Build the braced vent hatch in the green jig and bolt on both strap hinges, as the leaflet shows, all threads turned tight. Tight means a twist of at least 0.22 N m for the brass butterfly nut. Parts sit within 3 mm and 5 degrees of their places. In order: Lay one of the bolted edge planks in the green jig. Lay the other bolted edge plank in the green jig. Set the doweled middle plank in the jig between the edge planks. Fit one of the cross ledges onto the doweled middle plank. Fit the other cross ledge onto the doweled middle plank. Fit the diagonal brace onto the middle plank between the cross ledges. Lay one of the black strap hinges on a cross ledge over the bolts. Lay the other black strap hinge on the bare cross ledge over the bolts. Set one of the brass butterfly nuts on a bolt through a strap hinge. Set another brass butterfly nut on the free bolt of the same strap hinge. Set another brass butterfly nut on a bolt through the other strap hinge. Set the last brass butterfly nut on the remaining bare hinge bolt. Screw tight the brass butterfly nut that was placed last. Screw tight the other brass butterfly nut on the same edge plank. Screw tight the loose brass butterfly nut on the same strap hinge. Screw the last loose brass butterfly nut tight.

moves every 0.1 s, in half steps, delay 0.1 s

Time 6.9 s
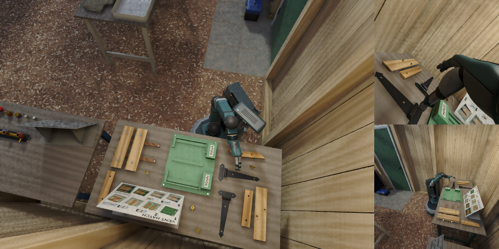C567 R571794314507588453504452412096t515488623i521606624m504606625e557823428

hold
B495500500
B482500500
B467500500
B460500500
B464500500
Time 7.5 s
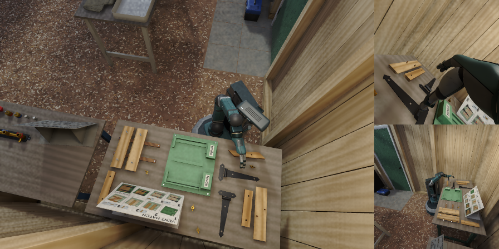C567 R582794319507588453504452412096t515488623i521606624m504606625e567823433

B478500500
hold
hold
hold
hold
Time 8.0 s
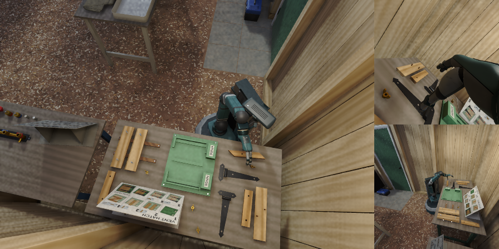C567 R587794321507588453504452412096t515488623i521606624m504606625e573823436

hold
R500498500
R500494500e500494500
R500486500e500486500
R500480500e499478502
R500472500e499472502
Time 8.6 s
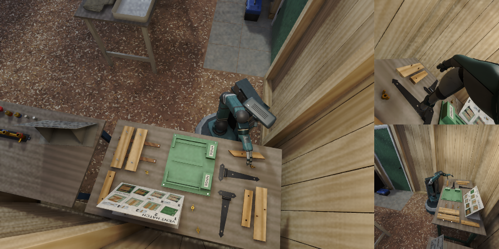C567 R587791321507588453504452412096t515488623i521606624m504606625e573820435

R500466500e499464502
R500458500e500460500
R500452500e501458496
R500450500e500458493
R500452500e501458496
